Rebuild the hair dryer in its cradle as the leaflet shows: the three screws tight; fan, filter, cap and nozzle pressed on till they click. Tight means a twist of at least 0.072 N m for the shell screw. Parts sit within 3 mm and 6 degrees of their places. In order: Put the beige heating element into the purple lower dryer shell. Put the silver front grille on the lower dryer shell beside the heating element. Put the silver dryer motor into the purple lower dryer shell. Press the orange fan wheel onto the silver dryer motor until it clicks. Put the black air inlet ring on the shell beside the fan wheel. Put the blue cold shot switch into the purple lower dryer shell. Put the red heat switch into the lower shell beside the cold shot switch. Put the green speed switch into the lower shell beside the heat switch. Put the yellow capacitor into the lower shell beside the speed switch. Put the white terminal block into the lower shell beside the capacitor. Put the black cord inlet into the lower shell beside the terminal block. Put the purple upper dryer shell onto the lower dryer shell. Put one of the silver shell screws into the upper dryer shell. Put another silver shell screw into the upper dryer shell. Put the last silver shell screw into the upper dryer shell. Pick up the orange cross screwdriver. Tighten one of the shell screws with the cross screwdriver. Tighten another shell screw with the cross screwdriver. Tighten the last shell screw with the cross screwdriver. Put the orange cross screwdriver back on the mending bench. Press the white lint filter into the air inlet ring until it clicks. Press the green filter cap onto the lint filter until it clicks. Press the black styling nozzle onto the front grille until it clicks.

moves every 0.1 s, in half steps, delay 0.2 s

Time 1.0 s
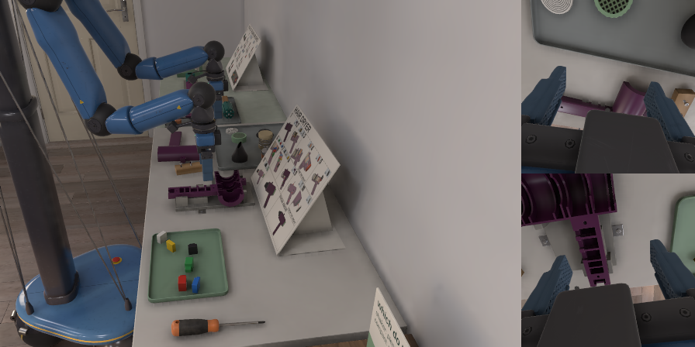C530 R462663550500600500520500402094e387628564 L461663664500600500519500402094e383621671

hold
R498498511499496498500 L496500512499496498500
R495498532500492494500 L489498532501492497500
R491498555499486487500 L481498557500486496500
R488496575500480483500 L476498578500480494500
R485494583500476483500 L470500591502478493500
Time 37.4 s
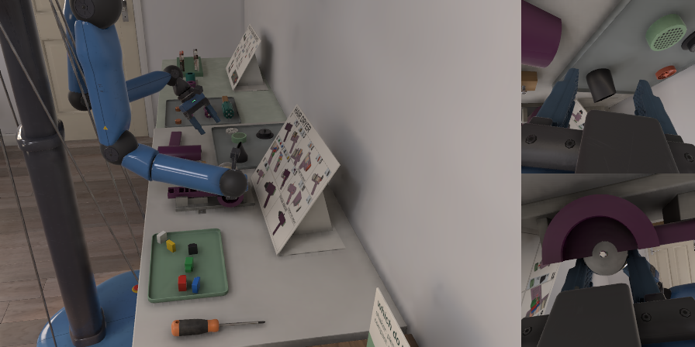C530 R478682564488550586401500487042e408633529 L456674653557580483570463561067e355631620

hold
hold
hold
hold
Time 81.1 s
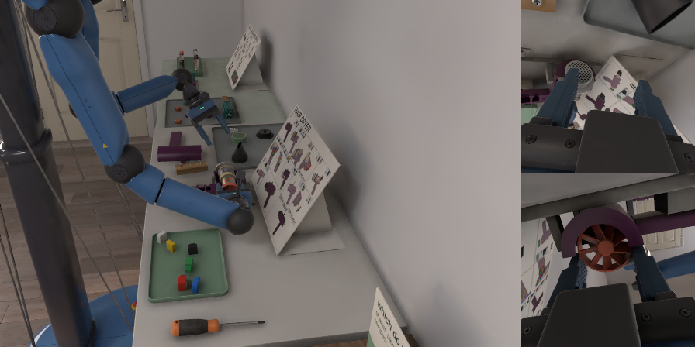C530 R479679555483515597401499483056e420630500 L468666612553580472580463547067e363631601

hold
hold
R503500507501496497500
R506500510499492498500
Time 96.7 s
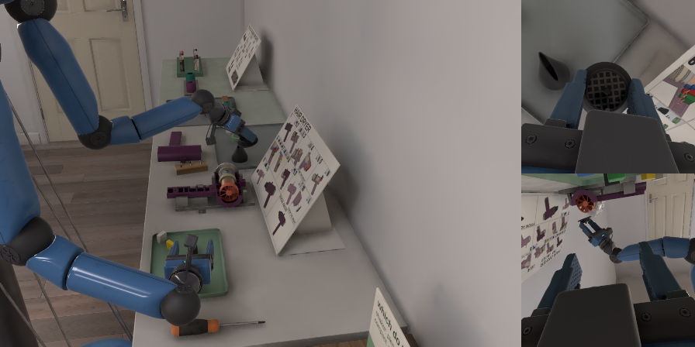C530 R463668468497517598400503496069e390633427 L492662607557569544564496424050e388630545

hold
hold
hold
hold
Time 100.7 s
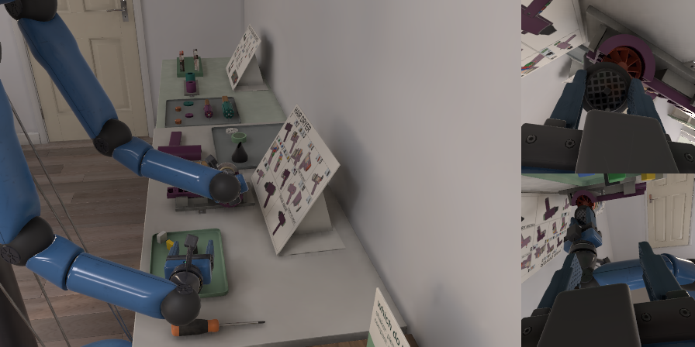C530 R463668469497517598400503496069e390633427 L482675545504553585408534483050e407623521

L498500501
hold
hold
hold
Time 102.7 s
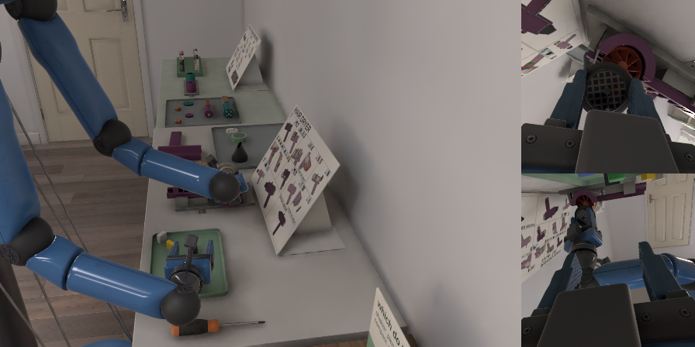C530 R463668469497517598400503496069e390633427 L482675545504553585408534483050e407623521

hold
hold
hold
hold
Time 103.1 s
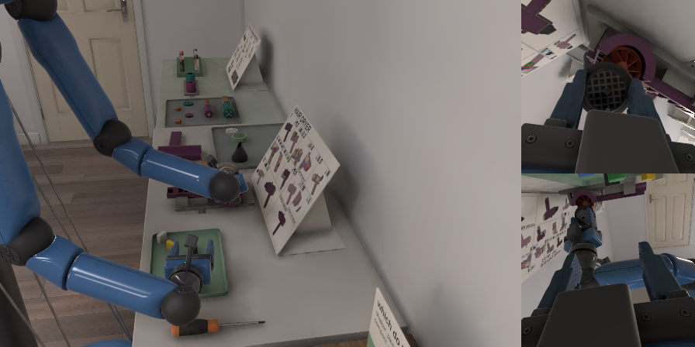C530 R463668469497517598400503496069e390633427 L482675545504553585408534483050e407623521

hold
hold
hold
hold
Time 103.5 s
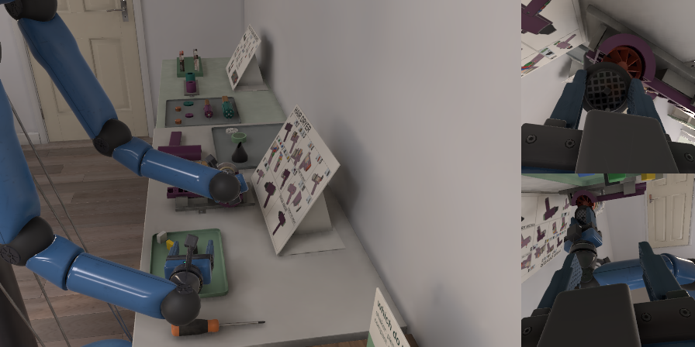C530 R463668469497517598400503496069e390633427 L482675545504553585408534483050e407623521

hold
hold
hold
hold
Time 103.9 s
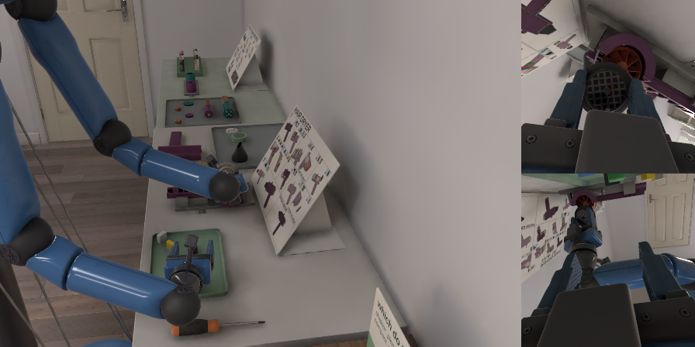C530 R463668469497517598400503496069e390633427 L482675545504553585408534483050e407623521

hold
hold
hold
hold
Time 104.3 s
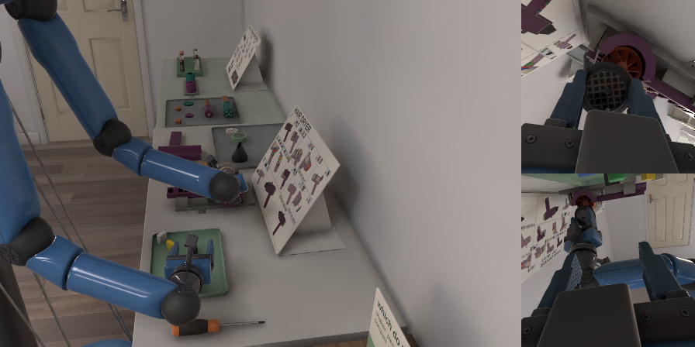C530 R463668469497517598400503496069e390633427 L482675545504553585408534483050e407623521

hold
L499498496500502500500
L495500493500506500500
L493502492500508500500
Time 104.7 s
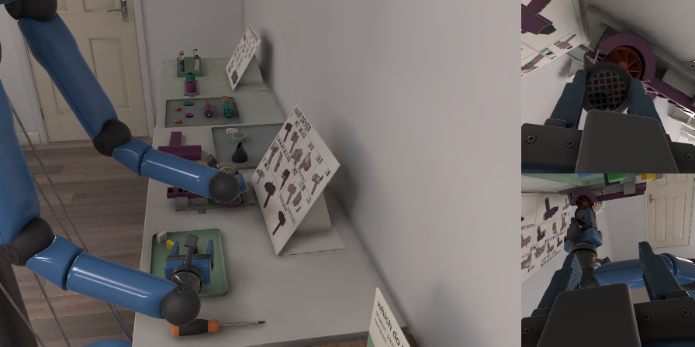C530 R463668469497517598400503496069e390633427 L482675545504553585408534483050e407623521

L492502495500506500500
L494504500500504500500
L497506503
L498508505
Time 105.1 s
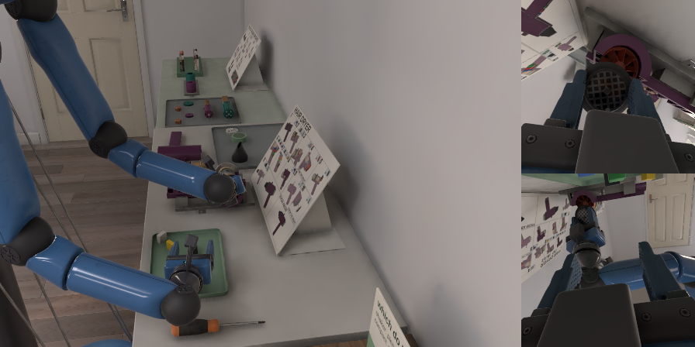C530 R463668469497517598400503496069e390633427 L481675544508553585407534487050e403625522

L498508507
L500506504
L499506503
L499508503
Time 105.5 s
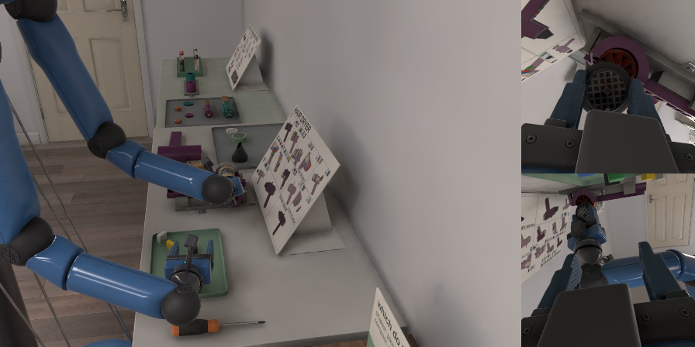C530 R463668469497517598400503496069e390633427 L480677545508553585407534488050e403625522

L500508500
L501506497
L501506497
L499506498500502500500
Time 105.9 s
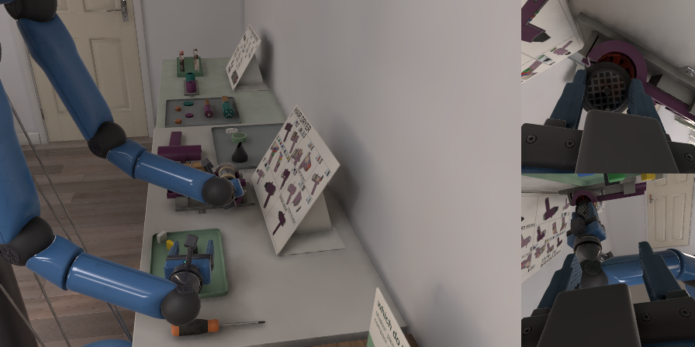C530 R463668469497517598400503496069e390633427 L480679545508553585407534488050e404625522

L499506498
L500508500
L500508500
L500508500
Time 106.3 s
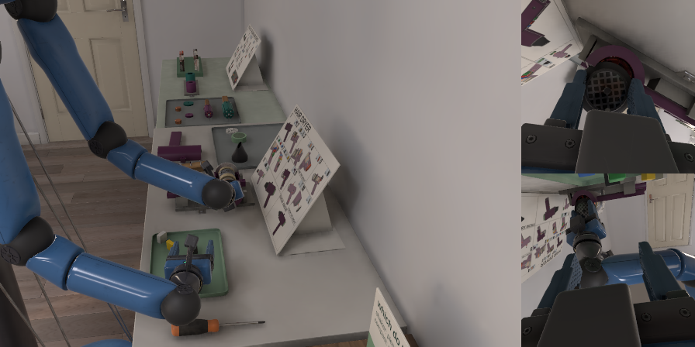C530 R463668469497517598400503496069e390633427 L480680545509553585407534489050e404624521

L500510500
L500510500
L498510501
L498510501
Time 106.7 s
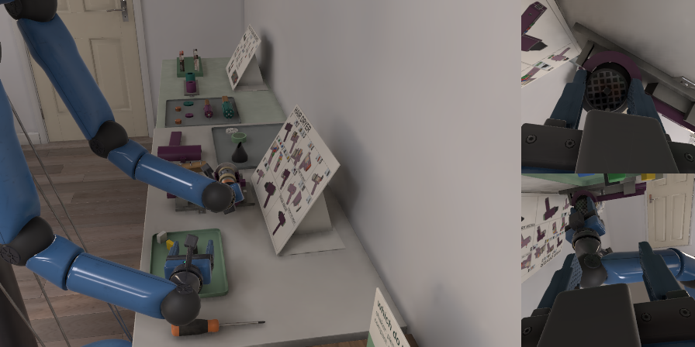C530 R463668469497517598400503496069e390633427 L481683545509552585407534489050e405624521

L500510500
hold
hold
hold
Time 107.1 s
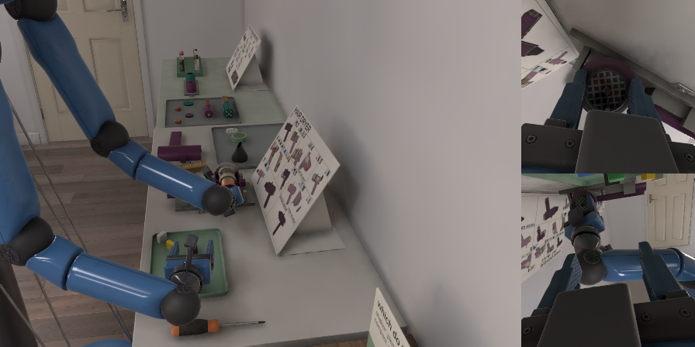C530 R463668469497517598400503496069e390633427 L480685545509552585407534489050e406624521

hold
hold
hold
hold
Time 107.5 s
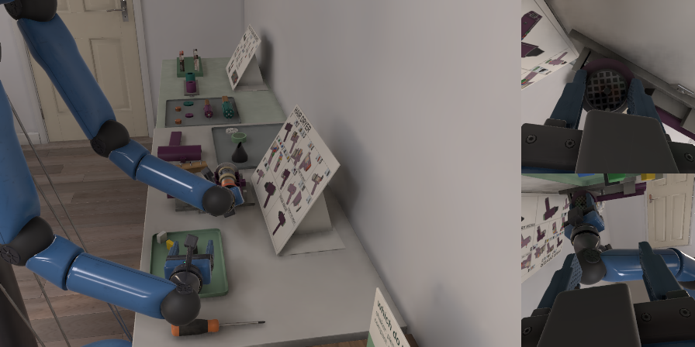C530 R463668469497517598400503496069e390633427 L480685545509552585407534489050e406624521

hold
hold
hold
hold
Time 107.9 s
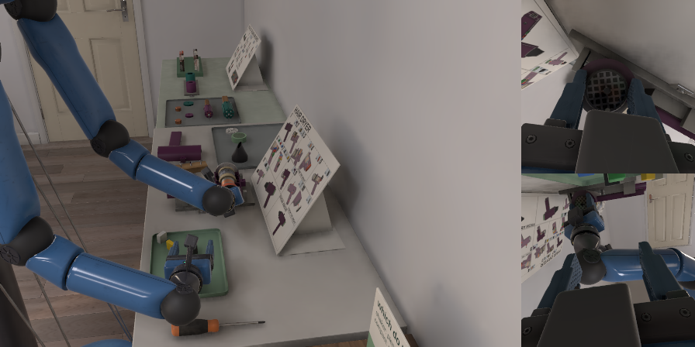C530 R463668469497517598400503496069e390633427 L480685545509553585407534489050e406624521

hold
hold
hold
hold
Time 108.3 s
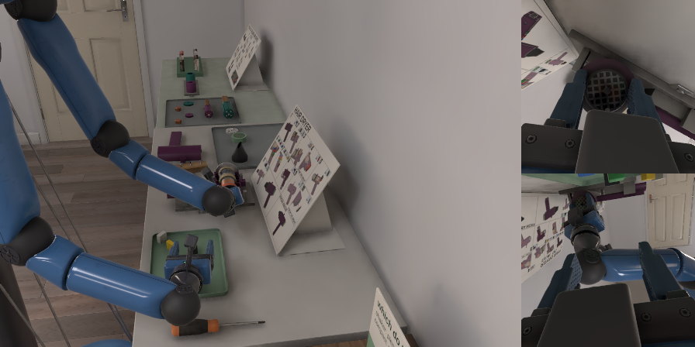C530 R463668469497517598400503496069e390633427 L480685545509552585407534489050e406624521

hold
L501500502
hold
hold
